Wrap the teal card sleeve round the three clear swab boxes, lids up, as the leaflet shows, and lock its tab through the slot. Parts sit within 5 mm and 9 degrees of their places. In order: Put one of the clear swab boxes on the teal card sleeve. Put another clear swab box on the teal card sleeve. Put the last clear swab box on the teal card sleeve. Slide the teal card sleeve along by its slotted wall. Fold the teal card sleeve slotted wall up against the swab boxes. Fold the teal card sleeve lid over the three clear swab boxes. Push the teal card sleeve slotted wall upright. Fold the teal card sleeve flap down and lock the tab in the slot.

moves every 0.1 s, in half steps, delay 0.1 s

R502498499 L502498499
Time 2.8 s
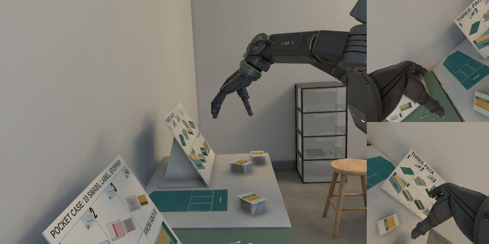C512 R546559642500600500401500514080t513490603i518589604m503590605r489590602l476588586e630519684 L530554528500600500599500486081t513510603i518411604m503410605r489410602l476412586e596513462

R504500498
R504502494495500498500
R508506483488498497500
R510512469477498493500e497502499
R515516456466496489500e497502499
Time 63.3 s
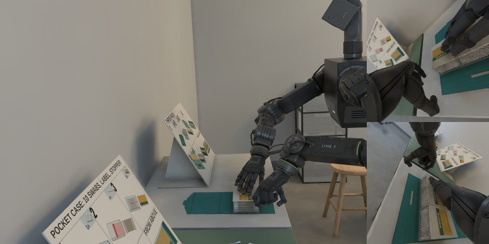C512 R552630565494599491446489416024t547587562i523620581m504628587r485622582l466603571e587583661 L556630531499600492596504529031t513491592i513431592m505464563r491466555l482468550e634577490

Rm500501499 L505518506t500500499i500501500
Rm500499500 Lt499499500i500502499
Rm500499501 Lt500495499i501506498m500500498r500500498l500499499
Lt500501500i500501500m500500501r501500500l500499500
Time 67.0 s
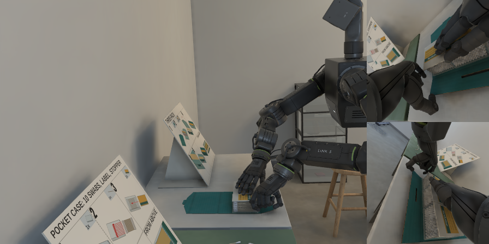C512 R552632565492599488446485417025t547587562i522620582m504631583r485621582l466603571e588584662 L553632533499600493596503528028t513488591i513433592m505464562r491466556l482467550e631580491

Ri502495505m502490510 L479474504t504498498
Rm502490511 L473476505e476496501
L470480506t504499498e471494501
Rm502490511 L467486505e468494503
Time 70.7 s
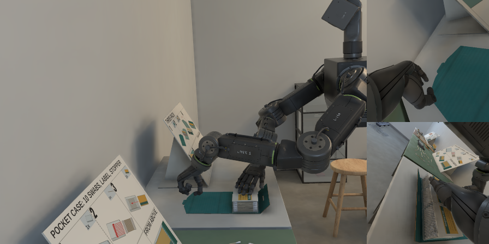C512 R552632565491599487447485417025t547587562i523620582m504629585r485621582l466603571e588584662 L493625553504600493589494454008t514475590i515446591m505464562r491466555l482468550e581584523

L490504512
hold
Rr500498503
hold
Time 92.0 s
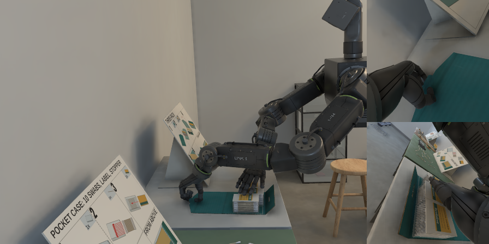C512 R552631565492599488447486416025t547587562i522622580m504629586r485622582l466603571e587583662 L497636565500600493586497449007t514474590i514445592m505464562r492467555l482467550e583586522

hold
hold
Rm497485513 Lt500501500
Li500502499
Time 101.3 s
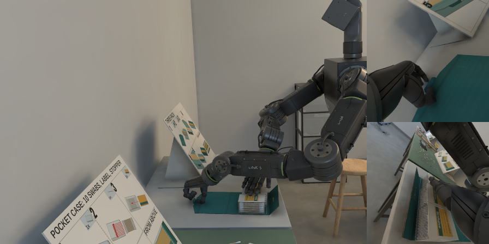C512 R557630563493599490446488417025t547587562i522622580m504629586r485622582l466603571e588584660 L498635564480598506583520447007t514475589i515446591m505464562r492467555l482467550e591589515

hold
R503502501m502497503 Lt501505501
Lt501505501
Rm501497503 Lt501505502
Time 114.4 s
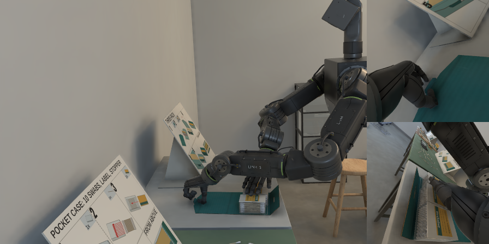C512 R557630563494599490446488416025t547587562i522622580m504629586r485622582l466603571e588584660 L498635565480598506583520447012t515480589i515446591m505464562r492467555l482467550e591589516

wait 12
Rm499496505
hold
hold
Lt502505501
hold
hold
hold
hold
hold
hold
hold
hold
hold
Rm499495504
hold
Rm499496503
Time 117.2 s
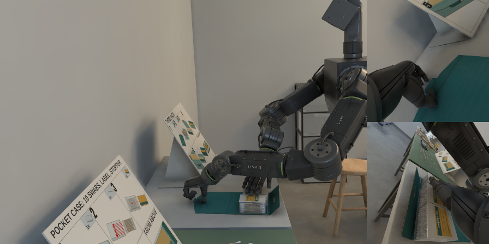C512 R557630563494599490446488416025t547587562i522622580m504629586r485622582l466603571e588584660 L498635565480598506583520447012t515480589i515446591m505464562r492467555l482467550e591589516

Rm499496504
Rm499495505
hold
Lt501505501
hold
hold
Rm499496505
hold
hold
Rm499496504
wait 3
Rm499496505
hold
Rm499496505
hold
Rm499497504
Rm499496504
Rm499495505
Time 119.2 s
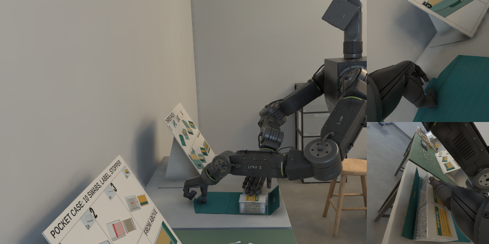C512 R557630563494599490446488416026t547587562i522622580m504629586r485622582l466603571e588584660 L498635565480598506583520447012t515480589i515446591m505464562r492467555l482467550e591589516

Rm499495506
Rm499497503
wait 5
Rm500496504
hold
hold
hold
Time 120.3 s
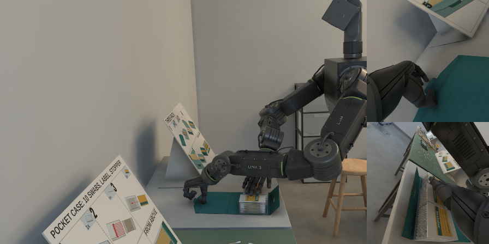C512 R557630563494599490446488416025t547587562i522622580m504629585r485622582l466603571e588584660 L498635565480598506583520447012t515480589i515446591m505464562r492467555l482467550e591589516

hold
hold
hold
hold
Rm499496505
hold
hold
Rm499496504
Rm499497503
hold
Rm499496504
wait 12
Rm500497504
hold
hold
Rm499497503
hold
hold
Rm499496504
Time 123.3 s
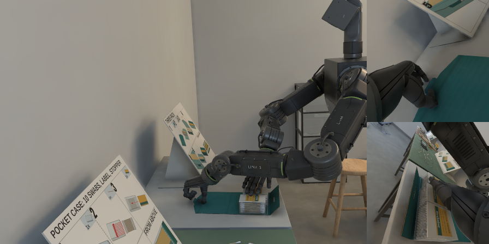C512 R557630563494599490446488416026t547587562i522622580m504629586r485622582l466603571e588584660 L498635565480598506583520447012t515480589i515446591m505464562r492467555l482467550e591589516

hold
hold
hold
hold
Lt502505501
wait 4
Rm500496505
hold
hold
Rm500497504
Rm499496504
Rm499495505
Rm499495506
Rm499497503
hold
Lt501505501
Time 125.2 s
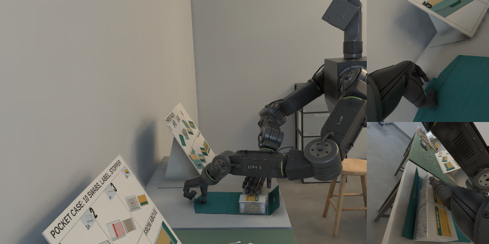C512 R557630563494599490446488416025t547587562i522622580m504629586r485622582l466603571e588584660 L498635565480598506583520447012t515480589i515446591m505464562r492467555l482467550e591589516

hold
hold
Rm500496504
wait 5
Rm499496505
hold
hold
Rm499496504
Rm499497503
Rm499497504
hold
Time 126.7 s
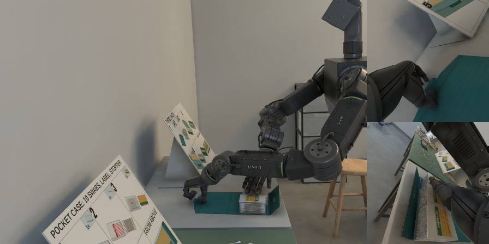C512 R557630563494599490446488416026t547587562i522622580m504629585r485622582l466603571e588584660 L498635565480598506583520447012t515480589i515446591m505464562r492467555l482467550e591589516

Rm500497504
Rm500493506
Rm500493507
Rm499495505
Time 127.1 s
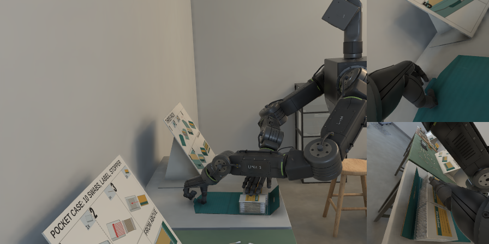C512 R557630563493599490446488416025t547587562i522622580m504628586r485622582l466603571e588584660 L498635565480598506583520447012t515480589i515446591m505464562r492467555l482467550e591589516

Rm499497503
hold
hold
hold
hold
hold
hold
Rm500496504
hold
hold
hold
hold
hold
hold
Rm500496505
hold
hold
hold
Rm499496504
hold
hold
hold
hold
hold
hold
hold
hold
Lt502505501
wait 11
Lt501505501
hold
hold
hold
hold
hold
hold
Rm500496505
hold
hold
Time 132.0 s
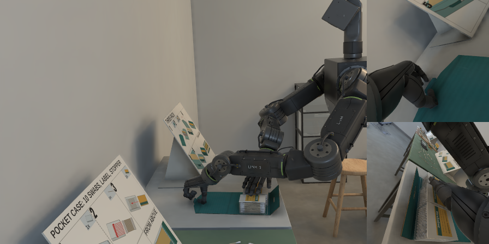C512 R557630563494599490446488416026t547587562i522622580m504629586r485622582l466603571e588584660 L498635565480598506583520447012t515480589i515446591m505464562r492467555l482467550e591589516

Rm500497503
Rm500497503
hold
Rm500496504
hold
hold
Rm499496504
hold
hold
Rm499496505
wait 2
R504502500m500496504
R506502499
R510502497
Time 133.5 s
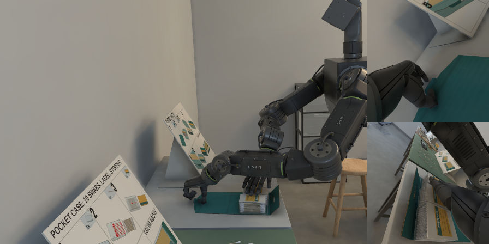C512 R557630563494599490446488417025t547587562i522622580m503629586r485622582l466603571e588584660 L498635565480598506583520447012t515480589i515446591m505464562r492467555l482467550e591589516

R512500496
R512500496
R510500497
R505496497
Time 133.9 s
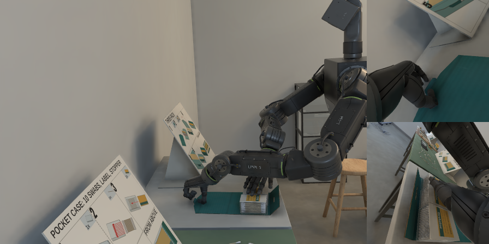C512 R559630562494599490446488417025t547587562i522622580m502629585r485622582l466603571e588585660 L498635565480598506583520447012t515480589i515446591m505464562r492467555l482467550e591589516

R501490497m502496505
R499482498m503496504
R501480502
R506480517502502499500m502498502
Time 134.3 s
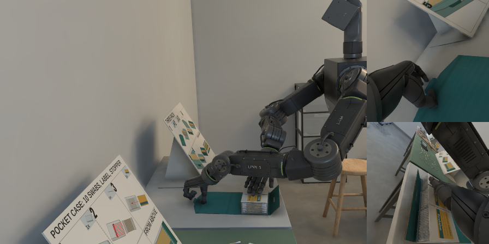C512 R559629561494599491446489417024t547587562i522622580m504625589r485622582l466603571e587584659 L498635565480598506583520447012t515480589i515446591m505464562r492467555l482467550e591589516

R513482540500504500500m500503497e496492540
R524488575500506500500m499504496
R535494601500508500500
R539500613500510500500
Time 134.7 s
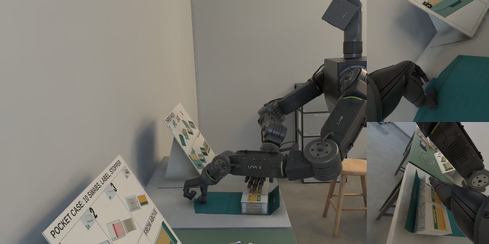C512 R561626569493599491444489418025t547587562i522622580m504628587r485622582l466603571e588584669 L498635565480598506583520447012t515480589i515446591m505464562r492467555l482467550e591589516

R535504601502510499500
R526514570
R514522538
R507526514
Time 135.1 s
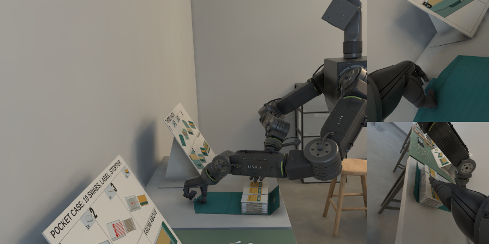C512 R566627584493599491440489421025t547587562i522622580m504629586r485622582l466603571e592586682 L498635565480598506583520447012t515480589i515446591m505464562r492467555l482467550e591589516

R504524504
R502516499
R501508497
R500504496
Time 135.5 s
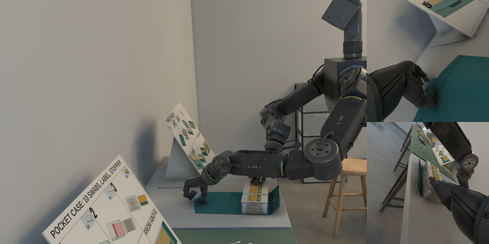C512 R567630585493599491440489421026t547587562i522622580m504630584r485622582l466603571e593588682 L498635565480598506583520447012t515480589i515446591m505464562r492467555l482467550e591589516

R500502496
R500502496 Lt502505501
R500502496m500498503
Rm500497503
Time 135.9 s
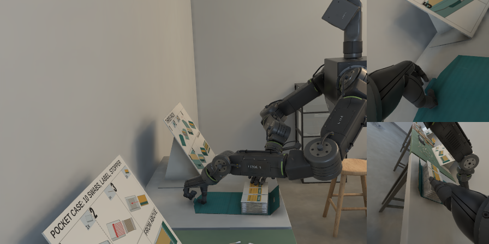C512 R566631584493599491440489421026t547587562i522622580m504630584r485622582l466603571e593588682 L498635565480598506583520447012t515480589i515446591m505464562r492467555l482467550e591589516

Rm500498503r500497503
Rm500498502r500499500
Rm500497503r500499501
Rm500495505r500501499
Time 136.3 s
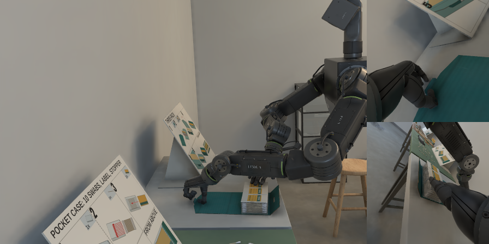C512 R566631584493599491440489421026t547587562i522622580m503630584r485621582l466603571e593588681 L498635565480598506583520447012t515480589i515446591m505464562r492467555l482467550e591589516

Rm500497503
Rm500494506
Rm501497502
Rm501497501
hold
Rm501495503
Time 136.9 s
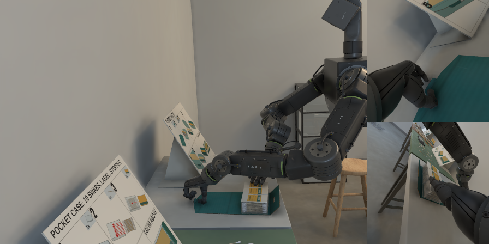C512 R566631584493599491440488421026t547587562i522622580m504630585r485622582l466603571e593588681 L498635565480598506583520447012t515480589i515446591m505464562r492467555l482467550e591589516

Rm500498501
Rm500497504
hold
Rm501496505r500501499
Rr500499500
Rm501495505
